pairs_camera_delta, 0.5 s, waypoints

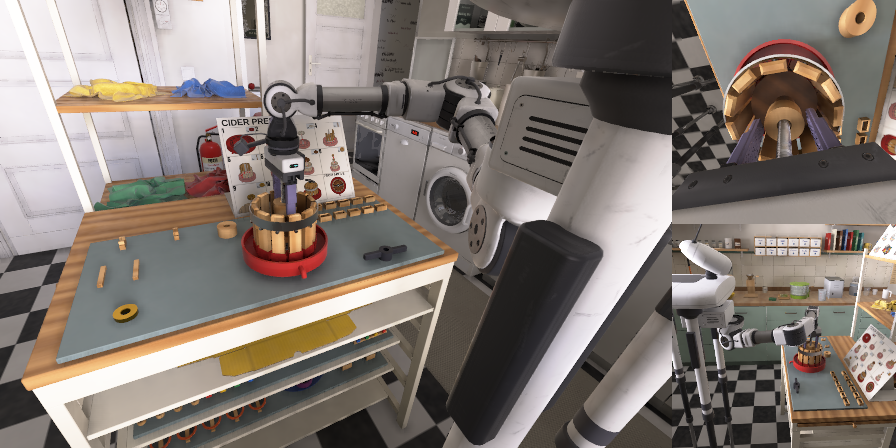R -118 -49 731, -5 87 49, -51 -45 74, 60. Base. Camera 477, 5 -87 -49

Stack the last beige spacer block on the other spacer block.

position x=-56 y=-44 z=-23 rotation rx=+0.2 ry=-0.2 rz=+0.4 grip=+3 | base forward=-1 left=+0 turn_left=+0.0
